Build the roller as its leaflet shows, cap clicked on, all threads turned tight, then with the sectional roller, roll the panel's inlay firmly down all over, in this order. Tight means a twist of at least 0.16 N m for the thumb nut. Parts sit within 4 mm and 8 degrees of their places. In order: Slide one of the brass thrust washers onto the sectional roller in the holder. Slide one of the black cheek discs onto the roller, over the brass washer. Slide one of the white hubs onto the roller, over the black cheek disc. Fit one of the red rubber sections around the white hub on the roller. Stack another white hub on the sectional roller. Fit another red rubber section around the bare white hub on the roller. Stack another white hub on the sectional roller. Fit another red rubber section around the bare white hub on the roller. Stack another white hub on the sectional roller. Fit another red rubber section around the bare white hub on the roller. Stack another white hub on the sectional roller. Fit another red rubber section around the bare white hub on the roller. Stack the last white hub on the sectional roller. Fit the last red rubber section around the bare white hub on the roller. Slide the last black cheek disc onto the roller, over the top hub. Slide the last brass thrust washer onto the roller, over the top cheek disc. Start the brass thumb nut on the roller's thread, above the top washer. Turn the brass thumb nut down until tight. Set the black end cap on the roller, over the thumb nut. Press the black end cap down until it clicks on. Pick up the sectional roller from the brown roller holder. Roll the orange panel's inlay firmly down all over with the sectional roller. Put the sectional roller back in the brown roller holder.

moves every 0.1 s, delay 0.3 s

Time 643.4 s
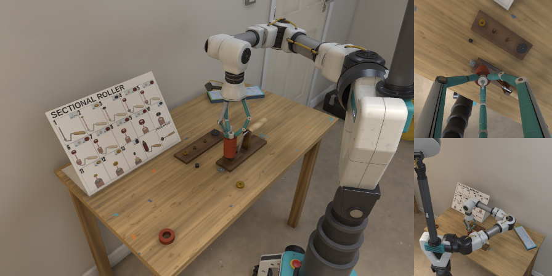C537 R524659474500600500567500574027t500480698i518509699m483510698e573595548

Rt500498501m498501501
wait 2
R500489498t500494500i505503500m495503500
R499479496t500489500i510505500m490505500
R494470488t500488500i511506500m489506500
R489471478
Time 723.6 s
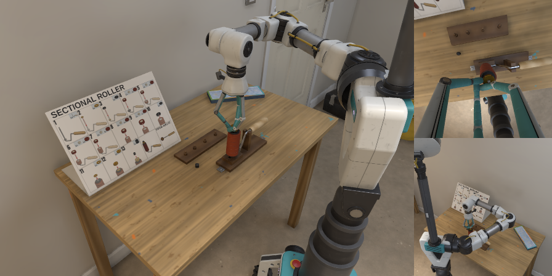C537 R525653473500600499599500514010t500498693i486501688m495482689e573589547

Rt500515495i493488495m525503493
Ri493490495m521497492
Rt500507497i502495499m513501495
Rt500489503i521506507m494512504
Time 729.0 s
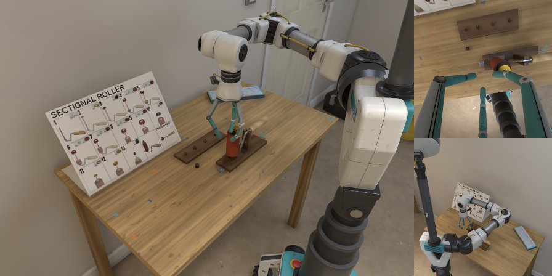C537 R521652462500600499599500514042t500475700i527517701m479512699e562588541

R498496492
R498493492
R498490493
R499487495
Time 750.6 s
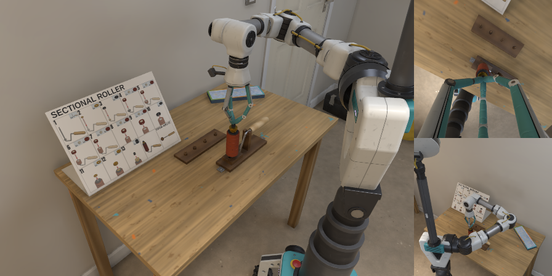C537 R527647476499600500567501575000t500495699i505503700m495503699e575588549

R501481498m511493496
R501480498t500509497i489493495m512493495
R501484498t500510496i487492494m514492494
R501489499t500511496i486492494m515491494
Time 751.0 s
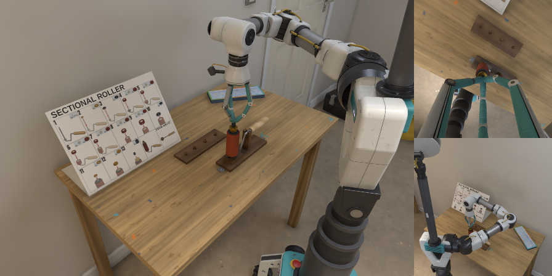C537 R527646476500600500567500575000t500495699i505503700m496503700e575588548

Rt500512496i484491493m516490493
Rt500513495i483490492m518489492
R500499498t500511496i487492494m514491494
Rt500504498i494496497m507496497
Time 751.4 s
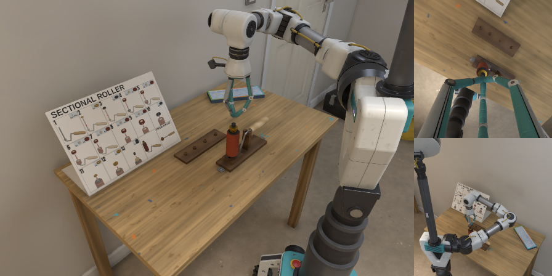C537 R527640476500600500567500575000t500495699i505503700m496503700e574585548

Ri495496497
hold
Rm507497497
Rt500500501i498499499m502499499
Rt500477506i518510506m482511506
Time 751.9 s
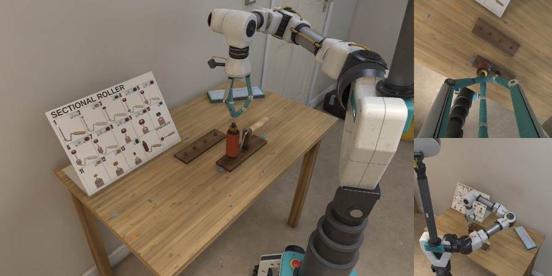C537 R527639476500600500567500575000t500494699i505503700m496503700e574585548

Rt500456507i540523506m463521507
Rt500424501i559534504m433539502
Rt500436496i559534496m447530498
Rt500458493i542524493m457525492
Rt500483496i521513494m481511494
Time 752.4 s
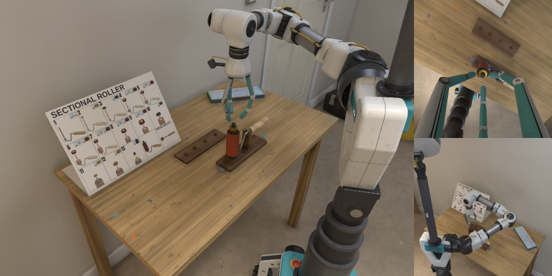C537 R527639476500600500567500575038t500472705i522512705m480512706e574585548

Rt500494498
hold
R502499500498500501500t500506500i495497500m504497500
R504498502496500504500t500511500i490494500m509494500
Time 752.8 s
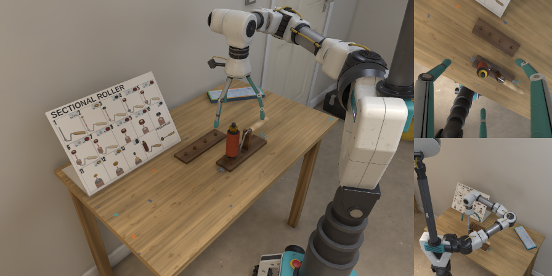C537 R527640476500600500567500575175t500406700i582547701m419547701e574585548

R507498505493500507500t500511500m509494500
R510498508490500510500t500511499i491495499m509495499
R512499511487500511500t500511499i491495499m509495499
R513500512485500513500t500511500i491495500m509495500
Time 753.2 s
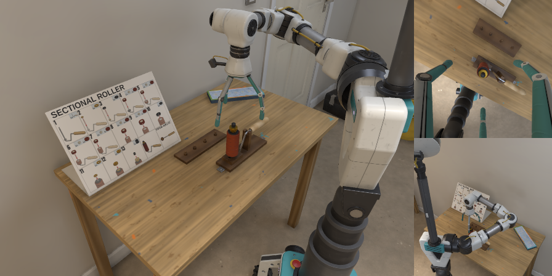C537 R527639476498600497567504575162t500413700i576544700m424544700e576586549

R514501513484500514500t500513500i490494500m510494500
R514502512484500515500t500513500i489494500m511494500
R514503512484500515500t500512500i490494500m510494500
R514505512484500515500t500512500i490494500m510494500
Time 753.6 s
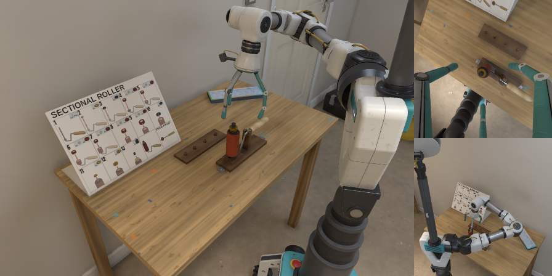C537 R530639479484597482565524572136t500427699i565538699m435537700e595590556

R513506512484500515500t500513500i489494500m511494500
R513508511483500515500t500512500i489494500m510494500
R512509510483500515500t500512500i489494500m510494500e579497476
R511510510483500515500t500512489i490494497m510494498
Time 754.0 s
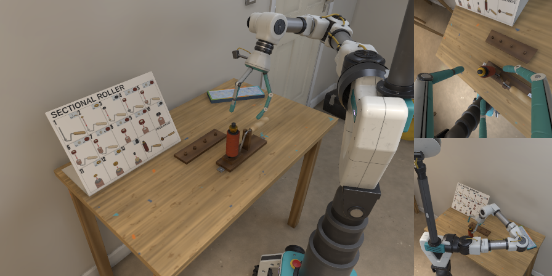C537 R533640482470589466559546567109t500441699i554531699m446531700e625594558

R510512510484500515500t500512481i490494489m510494491
R509513510484501515500t500512470i490494479m510494480
R508515509484501515500t500504487i490494472m511494471
R508515508484501515500t500504488i497498487m503498487
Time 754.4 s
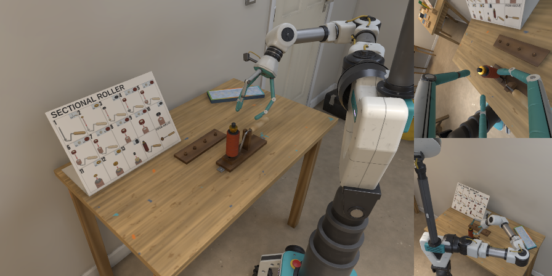C537 R537643486454571447547570553073t500460693i538522698m461522698e653593551

R507516507484500516500i498499489m503499488
R507517505484500516500t500505495i498499502m502499502
R506517504484500516500t500500498i499499495m501499494
R505518504484500515500t500503498i496498497m503498497
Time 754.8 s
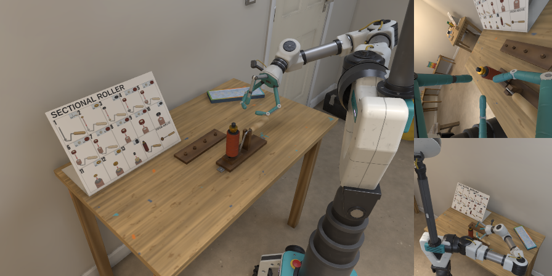C537 R539647488443551436534586537050t500469671i527516673m472516674e667594543

R505517503485500514500t500499500i500500496m500500496e499517499
R504517502488500512500i501501499e493510504
R504517502492501509500t500498501e490500508
R503517502496500505500e489497507
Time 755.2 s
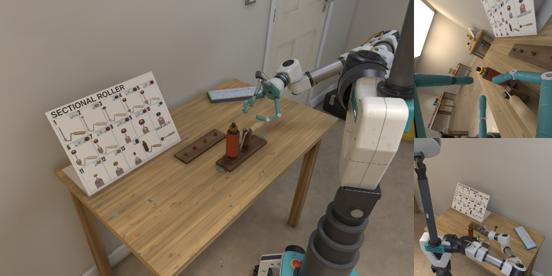C537 R540651490436529429519596521045t500471667i525514669m475514669e672603539

R503514501e490493508
R503510500500500500500e492492505
R502505499e495492504
R501502499e496494503
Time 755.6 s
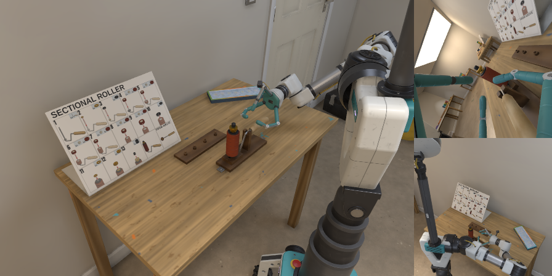C537 R541656491434512426507599509046t500470668i526515668m475514668e670605541

Re496494503
hold
hold
hold
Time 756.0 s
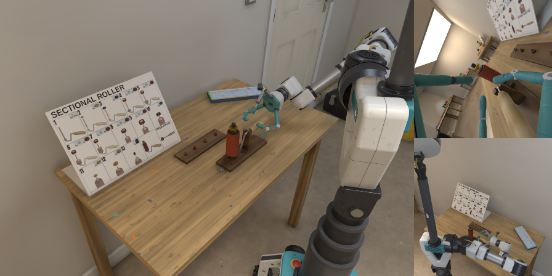C537 R542659491434512426508599509046t500470668i526515668m475515668e667602543

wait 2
R501505499e493495504
R502512499e486494507
R502520500499500500500e480494511
R502524500499500501500e477497512
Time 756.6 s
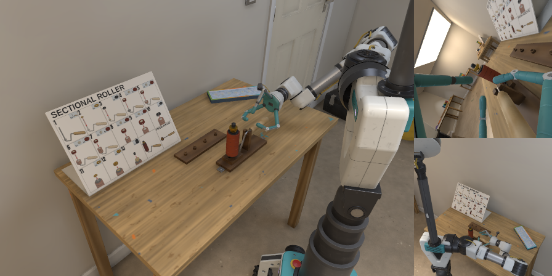C537 R542659491433512426508599509046t500470668i526515668m475515668e666601544

R500525499e474498513
R498524496e473499514
R496517493500500500500e477500512
R495509492e483500509
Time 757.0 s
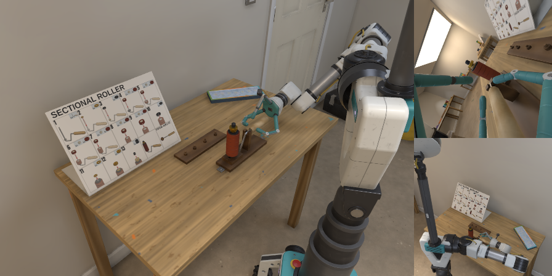C537 R542665492434511426507599508047t500470668i526515668m475515668e661599547

R495502493500500500500
hold
R499498496
hold
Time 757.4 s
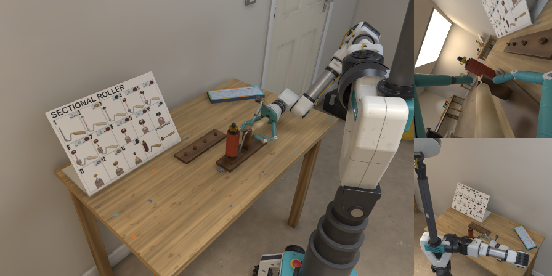C537 R541672490434510426507599508047t500470668i526515668m475515668e653599551

R500499498
Rt500503500i498498500m503498500
Rt500505500i496497500m505497500
Rt500505500i496497500
Rt500505500i495498500m505497500
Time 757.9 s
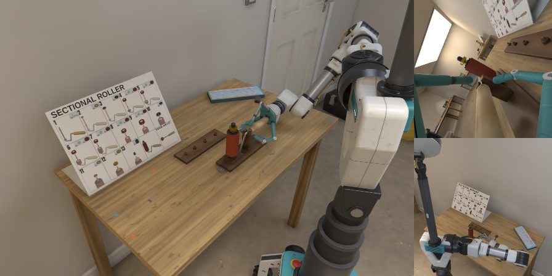C537 R540672489434510426507600507046t500470668i526515668m475515668e652599551

Rt500505500i495498500m505497500
Rt500505500i496498500m505497500
Rt500505500i496497500m505497500
Rt500505500i496497500m505497500
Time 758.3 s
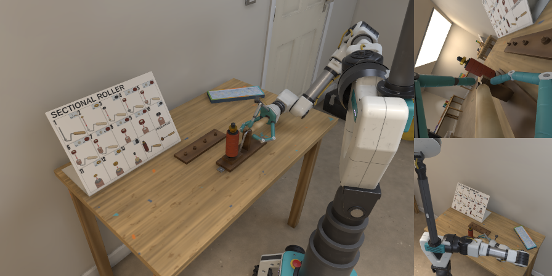C537 R540672489434510426507599508033t500477668i521512667m481511668e652599551

Rt500505500i496498500m505497500
Rt500505500i496498500m505497500
Rt500505500i496498500m505497500
Rt500505500i496498500m505497499
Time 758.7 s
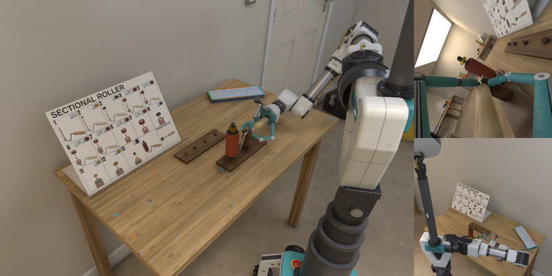C537 R540672489434510426507599508020t500483668i515509667m487507668e652599551

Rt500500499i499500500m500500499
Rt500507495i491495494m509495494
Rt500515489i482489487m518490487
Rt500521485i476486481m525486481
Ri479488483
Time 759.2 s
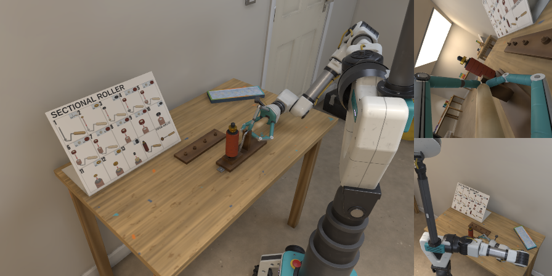C537 R540672489434510426507599508011t500488668i512507668m491505668e652599551

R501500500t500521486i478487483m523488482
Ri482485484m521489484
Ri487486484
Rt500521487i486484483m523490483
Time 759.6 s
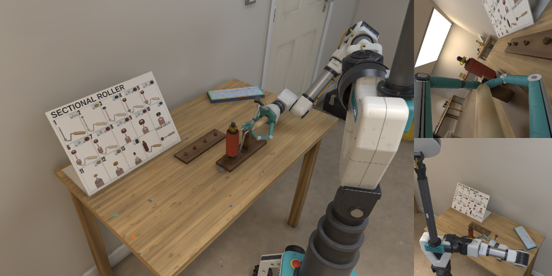C537 R540671489434510426507599508003t500491666i507505666m495502666e652599551

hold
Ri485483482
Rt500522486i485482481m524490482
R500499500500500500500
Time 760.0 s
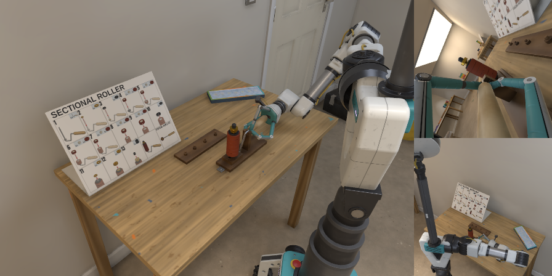C537 R540671488434510426506600507000t500493665i499505666m497498666e652599551

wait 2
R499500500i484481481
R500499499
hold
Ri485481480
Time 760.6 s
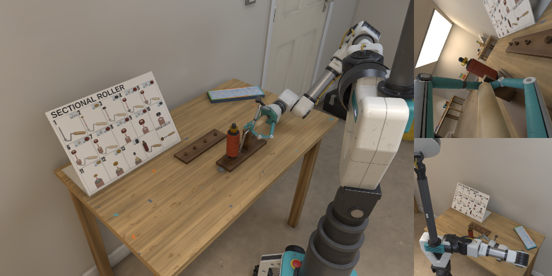C537 R540670488433509426506600507000t500493666i499505667m497499666e653599551

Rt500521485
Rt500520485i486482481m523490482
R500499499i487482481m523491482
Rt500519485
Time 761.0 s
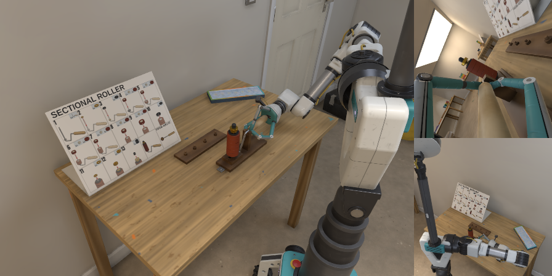C537 R540670488433509426506600507000t500493666i499505667m497499666e653599551

Ri488482481m522492483
Rt500518485
Rt500508491i495490490m512498492
Rt500496498i504500500m499504501
Rt500494499i506501501m496505502
Rt500494499i507502500m494505501
Rt500497500i507501499m494504501
Ri506500499m495503500
Rt500494502i511502499m491505501
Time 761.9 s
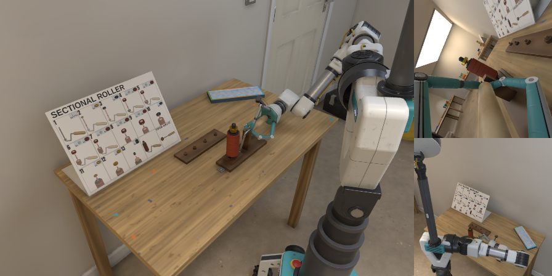C537 R541671488433509426506600507004t500488664i502508668m495502667e653599551

Rt500489502i515503498m489507500
Rt500491502i513503498
Rt500497502i506501500m496503500
R500500498t500502501i499499501m500501500
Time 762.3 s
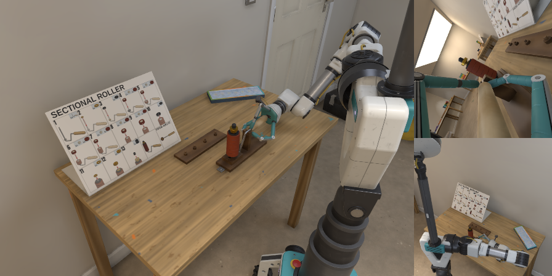C537 R541671489433510426506600507020t500483665i513510668m486507668e653599551

R499502501m501500500
R499503502i497499500
R499502502t500501500m501499500
Re496498503
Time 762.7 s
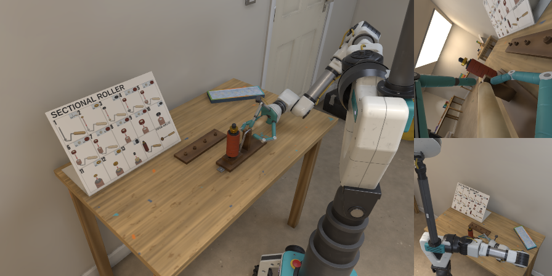C537 R541671489433509426506600507033t500478667i521511667m480512668e653599551

Ri499499500
hold
Ri498499500
Ri499500500
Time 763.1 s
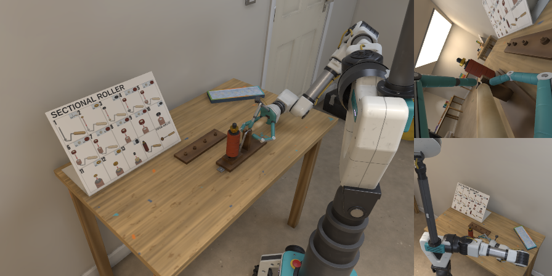C537 R540672490433510426506600507030t500479667i519511667m481511668e652599551

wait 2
Rt500504500i496498500m505497499
hold
Rt500504500i496498500
Rt500504500i496498500m504498500
Rt500504500i496498500m504498500
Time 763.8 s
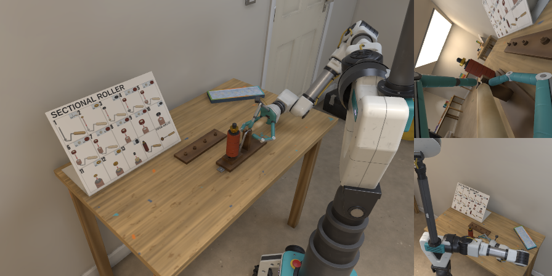C537 R540672490434510426506600507027t500480667i517510667m482510668e651598551

Rt500504500i496498500m504498500
Rt500504500i501500500m504497500
Rt500500501i499499499m500499500
Rt500502498i496497497m503498498
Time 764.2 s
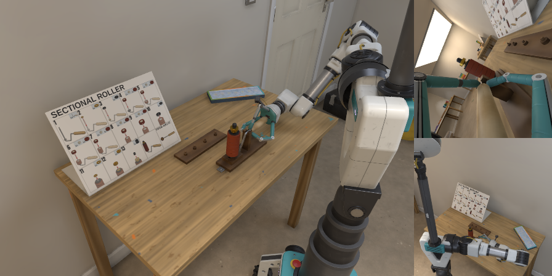C537 R540672490433510426506600507015t500486667i512507668m488507667e651598551

Rt500503497i493496496m504498496
hold
Rt500504498i494496497m505497497
Rt500504498i494496496m506497497
Rt500505498i493496496m506496497
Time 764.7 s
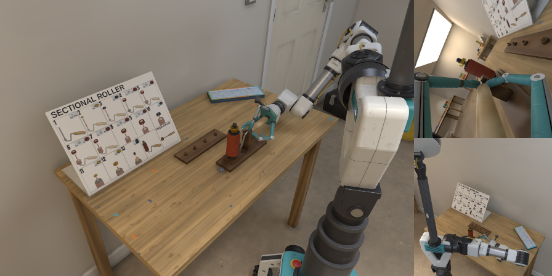C537 R540672490434510426506600507011t500488667i511506667m490505667e651598551

hold
Rt500506497i493496495m507496496
Rt500510494i488493491m511494492
R501499500t500516489i480488485m519490486
R500499500t500519486i477486481m522488482
Rt500520486i476485481m523488482
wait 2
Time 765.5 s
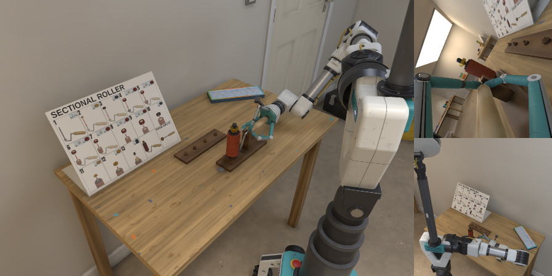C537 R540671489434509426506600507003t500491666i507505667m494503666e651598551

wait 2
R501493500
R501486500
R501474500
R501462499501500500500
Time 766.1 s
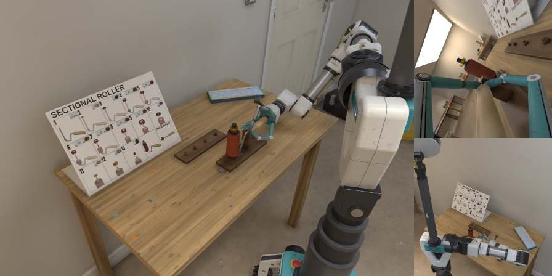C537 R540672489434510426506600507003t500492666i507505667m494503666e651598552

R500450500505498499500
R500442503509495498500
R499441514514493497500
R499447526517491496500
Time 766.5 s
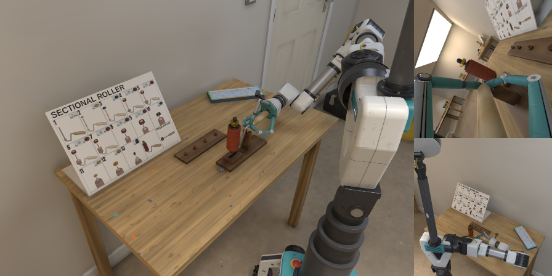C537 R540663490434511426507599508003t500493666i507505667m494503666e656596549

R499461540519490495500
R498474550520490495500
R498486556520490495500
R497492558520490495500
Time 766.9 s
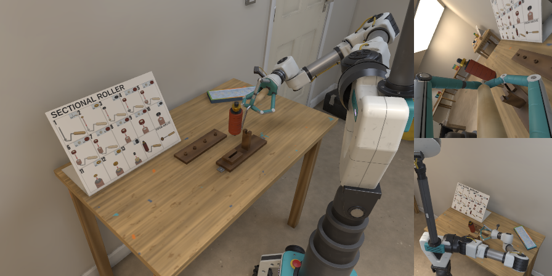C537 R540647494439524424509597523003t500493666i507505667m494503666e665589545

R498494558520491495500
R498495557520491495500
R498496556520491495500
R498496556520490495500
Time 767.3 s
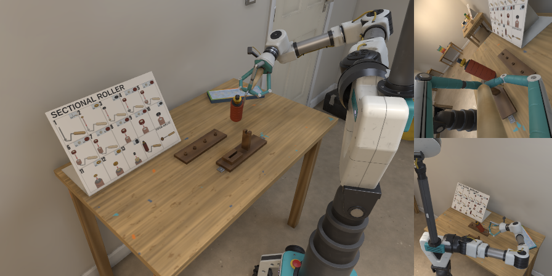C537 R540643512451546426511587547003t500493666i507505667m494503666e661586547

R498496556521490494500
R498496556521490494500
R498496555521490495500
R498496554521490495500
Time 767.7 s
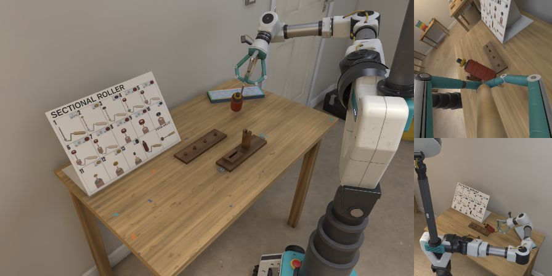C537 R540644536464568436509570570003t500493666i507505667m494503666e652588551

R498496554521490495500
R498497554521490495500m524488482
R498497554521490495500
R498498554521490494500
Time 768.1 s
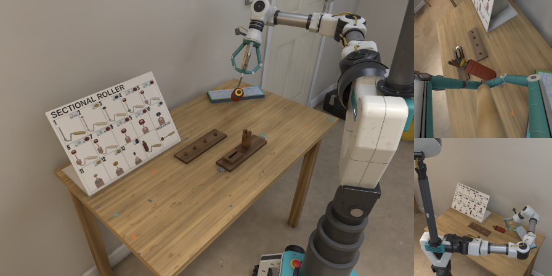C537 R540644554475583450505553585003t500492666i507505667m494503666e640593555

R498497554521490494500
R498498553521490495500
R499502552522490495500
R499508550522490495500
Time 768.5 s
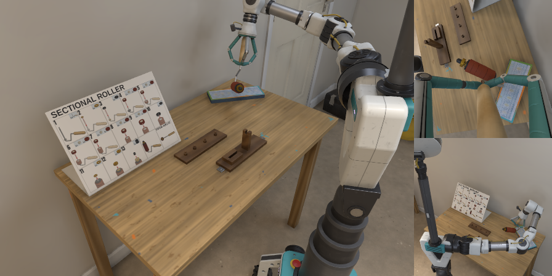C537 R540645575485594469497531595003t500492666i508505667m494503667e629596557

R499515540520491495500
R499521529517492496500
R500521515512494497500
R501518506509495498500
